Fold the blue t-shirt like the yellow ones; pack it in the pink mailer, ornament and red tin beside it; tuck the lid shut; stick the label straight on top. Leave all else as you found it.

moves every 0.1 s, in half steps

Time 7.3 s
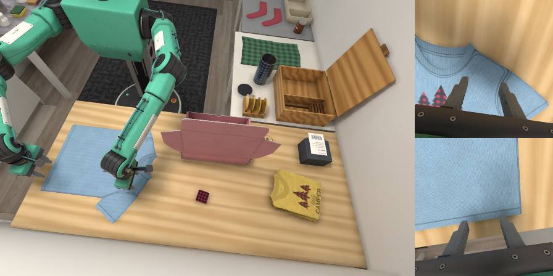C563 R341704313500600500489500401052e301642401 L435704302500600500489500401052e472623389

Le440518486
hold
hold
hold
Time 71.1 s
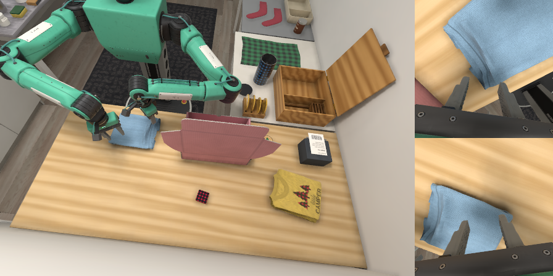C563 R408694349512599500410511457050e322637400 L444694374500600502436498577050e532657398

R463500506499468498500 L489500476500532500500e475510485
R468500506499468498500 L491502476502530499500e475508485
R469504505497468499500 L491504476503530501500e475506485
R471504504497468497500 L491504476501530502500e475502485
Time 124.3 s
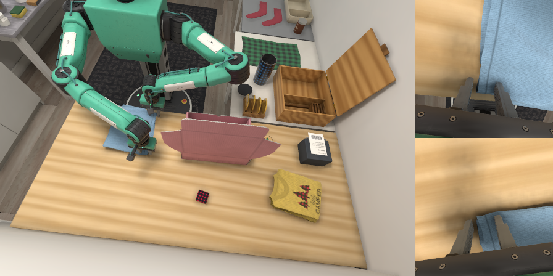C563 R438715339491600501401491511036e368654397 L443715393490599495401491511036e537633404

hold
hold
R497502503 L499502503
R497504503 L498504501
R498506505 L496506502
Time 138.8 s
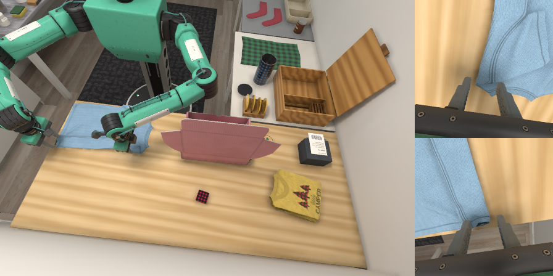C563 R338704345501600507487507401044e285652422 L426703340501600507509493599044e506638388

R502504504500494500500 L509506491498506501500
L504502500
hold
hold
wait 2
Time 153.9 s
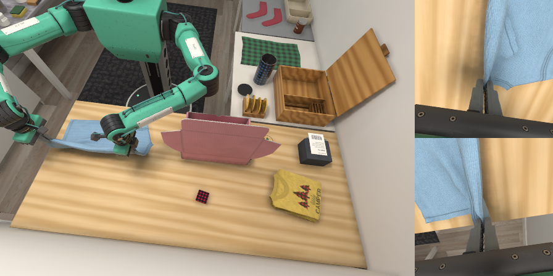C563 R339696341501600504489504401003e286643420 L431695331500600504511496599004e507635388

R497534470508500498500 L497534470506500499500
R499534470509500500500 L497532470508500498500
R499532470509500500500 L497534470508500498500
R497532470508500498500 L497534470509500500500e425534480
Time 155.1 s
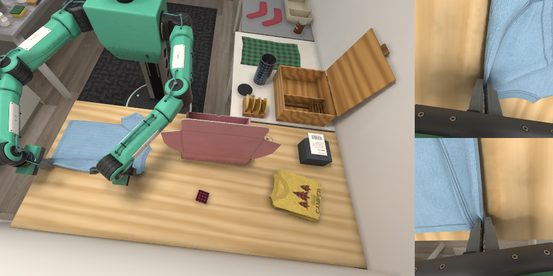C563 R337713322503598521489521403003e311652405 L429712313502598520511480597004e480648383

L503502505500500500500
hold
hold
hold
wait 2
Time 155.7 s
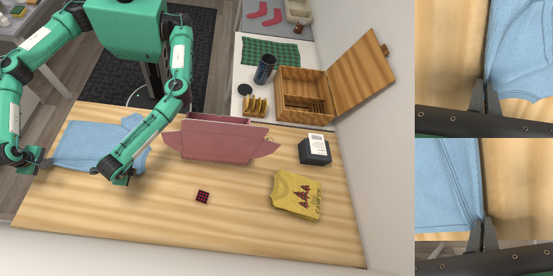C563 R337713322502598521489521403003e311652404 L429712313502598520511479597004e480648383

R501500502498500501510 L502500504500500500510
R501500497496500500521 L500500500496500500520
R499500494494500501500 L500500496494500501500
R498498490492500502504 L502498490492500502505
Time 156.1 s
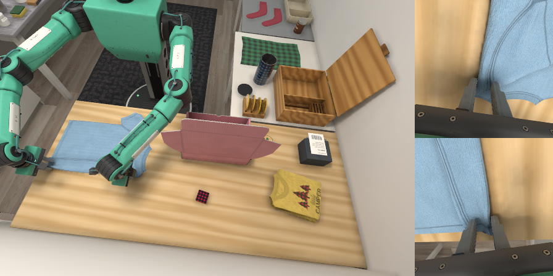C563 R337713320502598518489518402024e311652404 L428712311502598518511482598024e479648383

R499494487489500501500 L501496488489500501500
R499492489489500501500 L501492488489500501500
R500486491489500501500 L501486493489500501500
R502482495492500502500 L501482497492500502500
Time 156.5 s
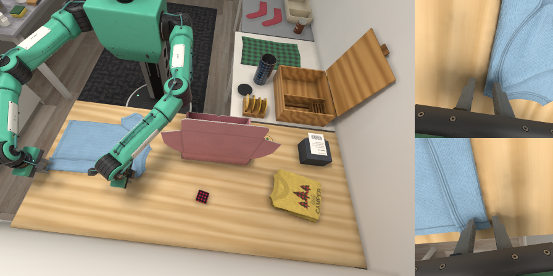C563 R336711317502599511489511401028e310650405 L428710308501599511511489599029e480647383

R503486501 L501488502
R502496504498500501503 L500496504498500501503
hold
hold
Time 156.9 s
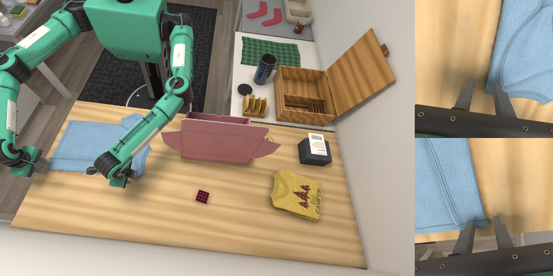C563 R337709316501600509489509401031e310649405 L428709307501600509511491599032e481646383

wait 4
R500500504
hold
R501500506
hold
hold
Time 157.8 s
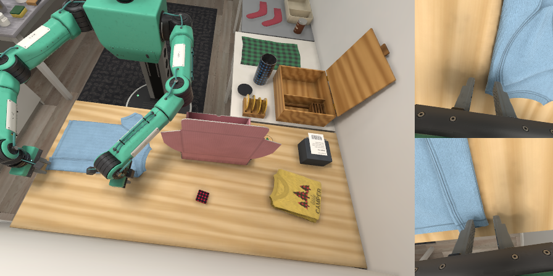C563 R336709316501600509489509401031e310649405 L428709307501600509511491599032e481646383

R501490506497500499500 L502488508497500499500
R500476509496500500503 L498476510496500500500
R500462513494500501500 L495460518494500501500e478490499
R501458522494500501500 L491454528494500501505e487484500
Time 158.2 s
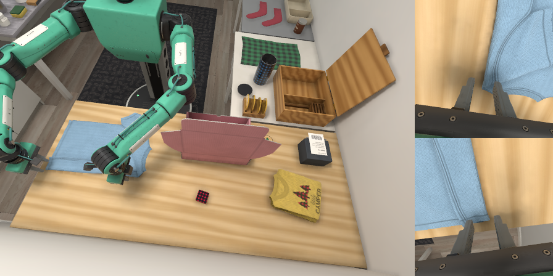C563 R336704318501600505489505401034e307647407 L427702309501600506511494599032e484642383

R504462538494500501500 L485458549494500501500e505486502
R503474554494500501504 L482470570494500501503e519486502
R504482562496500500500 L482478581
R506486566497500499500 L484484585498500501500
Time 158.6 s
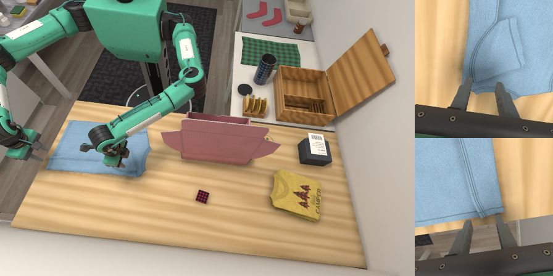C563 R337698329500600501489501401038e295644413 L423696324501600501511499599039e494635385

R506492566498500501500 L485492586496500502500
R507498567498500501500 L488496589e520502504
R507500567497500499500 L493498589498500501500e518498505
R507502567497500499500 L495500588498500501500
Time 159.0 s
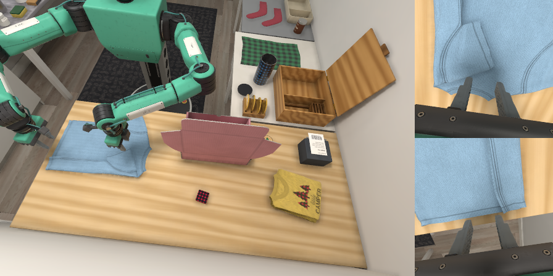C563 R338697342500600498489498401038e285644422 L421695342500600498511502599039e503632388

R506502566497500499500 L495504588498500501500
R508504565498500501500e483502516 L496506588498500501500
R508506565496500502500 L497506589498500501500
R508504565 L497506589498500501500e510504502
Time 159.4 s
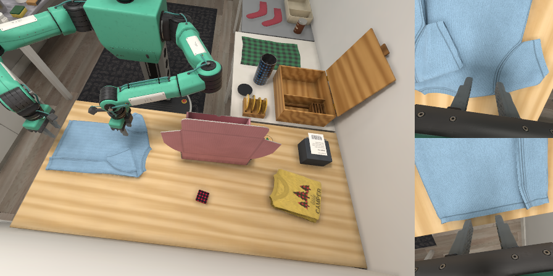C563 R340698356499600495489495401038e277643429 L420696361499600496511504599039e509631390

R506504566497500499500 L501506588498500501500e505500502
R507508567 L503510587e507504501
R509514566 L503516587500500500500e504512498
R510518564 L505522583e501514497
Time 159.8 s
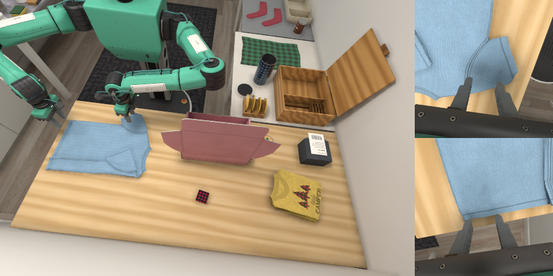C563 R341700370500600494489494401038e272644436 L420699379499600494511506599039e512630391

R506524557 L507528572
R504526547 L505530559
R504524533 L503526545
R505518524 L504520531
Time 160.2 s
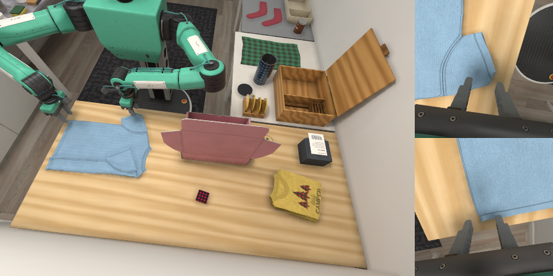C563 R342705378500600494489494401038e268646441 L421704390499600494511506599039e513632391

L503512516
R503502505 L501504506
hold
hold
R501506502 L501508502
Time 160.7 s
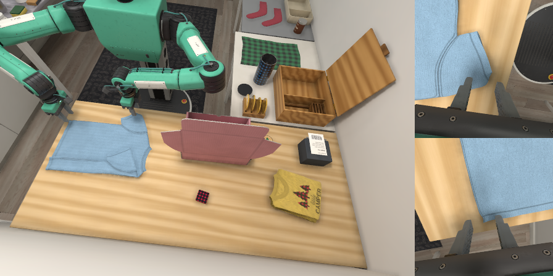C563 R342706379500600495489495401038e268647441 L421705391499600495511505599039e512632391

R501514502 L502514504
R503524501 L503524503
R502528499 L503530503
R502530499 L503532501
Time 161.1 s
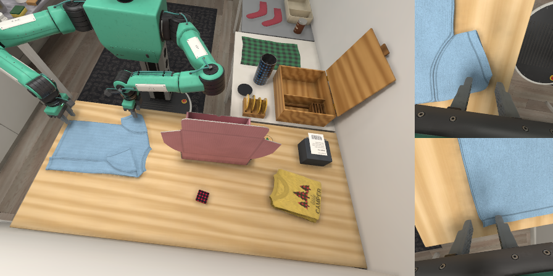C563 R342711379500600495489495401038e268649441 L421710391499600495511505599039e512635390

R500530500 L501530502
R501526502 L502524504
R501518502 L502518504
hold
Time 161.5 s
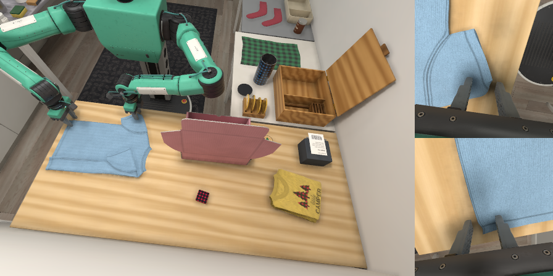C563 R342716379500600495489495401038e269651440 L422715391499600495511505599039e512638390

hold
hold
R501502502 L501502502
R503504501 L501504502
R503506501 L501506502
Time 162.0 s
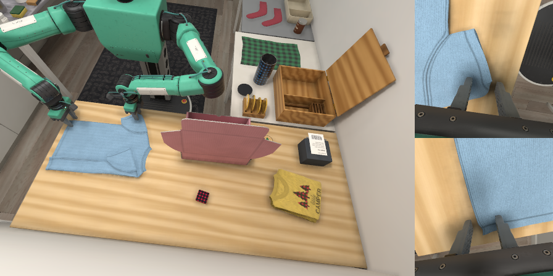C563 R342716379500600495489495401038e269651440 L422715391499600495511505599039e512639390

R501506502 L501508502
R501506502 L502508504
R501506502 L502506504
R501508502 L501506502
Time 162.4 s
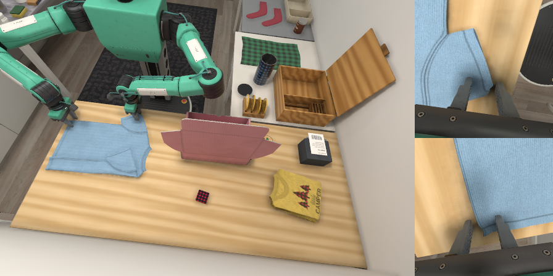C563 R342717378500600495489495401038e269652440 L422717391499600495511505599040e512640390

L501506502
R501506502500500500495 L500508500500500500494
R501506497 L500508496
R499506494500500500488 L498506492500500500488
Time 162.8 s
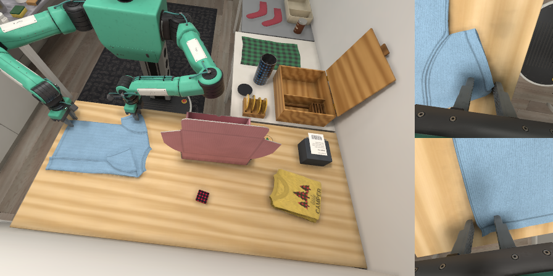C563 R342717378500600495489495401027e269652440 L422717391499600495511505599027e512640390

R500506491 L498506492
R501506493500500500490 L499506494500500500490
R499504494500500500490 L499506494500500500490
R500506496500500500495 L500506496500500500495
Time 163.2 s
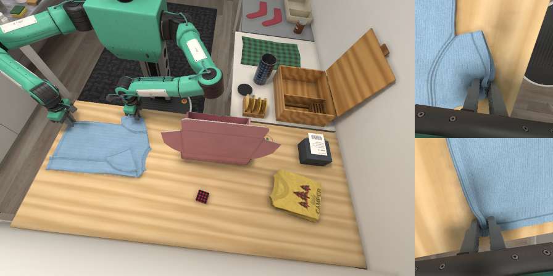C563 R342717376500600495489495401016e269652439 L421716389499600494511506599012e512640389

R501506493 L501506493
R501504493500500500494 L501504493500500500495
R499504494500500500494 L501506493500500500495
R500506496 L500506496
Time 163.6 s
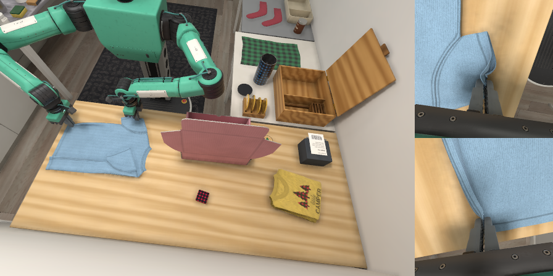C563 R342717374500600494489494401003e270652439 L421716387499600494511506599004e512640389

hold
hold
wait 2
R503498501 L500500500
R503492501 L500492500
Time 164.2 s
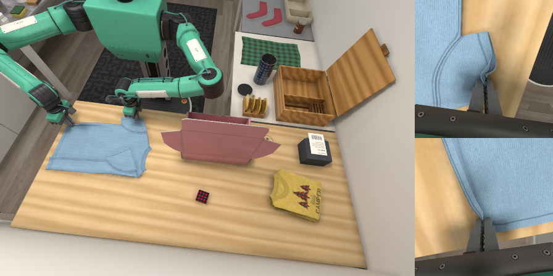C563 R342716374500600494489494401003e270652438 L421716387499600495511505599004e512640389

R503486503 L500482500
R503480503 L501472502500500500500
R503480501503500501500 L501464497502500499500
R502484499506500499500 L500460491504500500500
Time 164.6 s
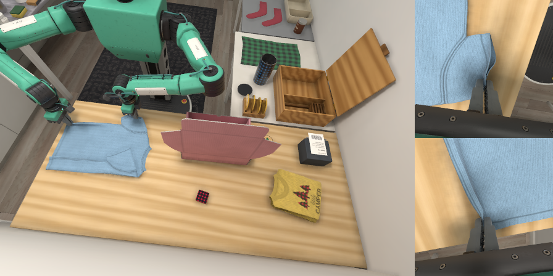C563 R342713374500600496489496401003e270650438 L421709386500600496511504599004e512637390

R500486496508500498500 L499460487506500499500
R499486494509500500500 L498462486506500499500
R501486493509500500500 L499462483506500499500
R501488493508500498500 L499464478504500500500
